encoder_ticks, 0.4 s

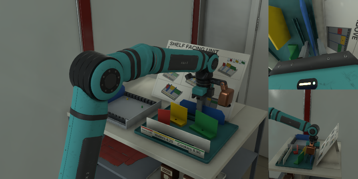R joints 0 13 92 0 75 83, 779 2 44, 0 0 -100, 99 13 0, 28. Camera -188 -601 658, 62 66 -42, 72 -69 -2
2046,2192,3100,2048,2899,2990,28

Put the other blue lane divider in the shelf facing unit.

2046,2193,3100,2048,2899,2990,0
